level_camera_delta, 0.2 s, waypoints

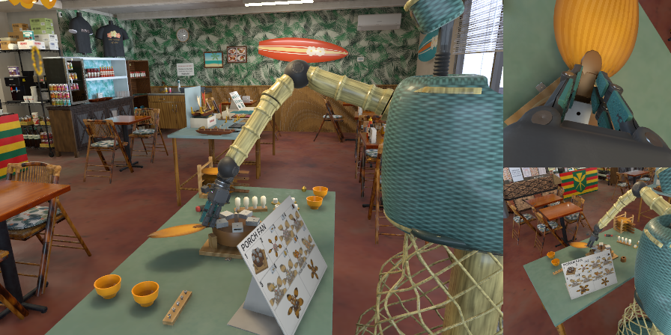R -187 602 1343, -38 91 -16, -39 0 92, 27. Base. Camera 1491, -1 27 96, 100 2 0

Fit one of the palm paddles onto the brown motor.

R504500501500500500473 B500500500
